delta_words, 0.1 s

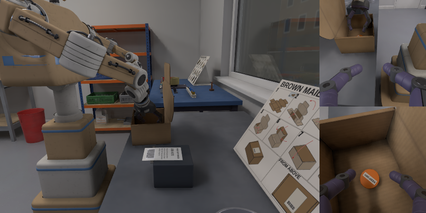R -52 300 859, 15 77 62, 97 -1 -23, 56, tips 0 -36 146, 0 36 147. L -152 199 1156, 7 50 -87, -100 0 -8, 34, tips 0 25 146, 0 -25 147. Base. Camera 364, -1 26 97, 100 3 0

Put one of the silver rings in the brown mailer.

R right 1 up 37 near 7 tipaway 3 tipright 1 open 1t500500500i500501500 L right 0 tipaway 0 open 1t500500500i500501500 B500500500
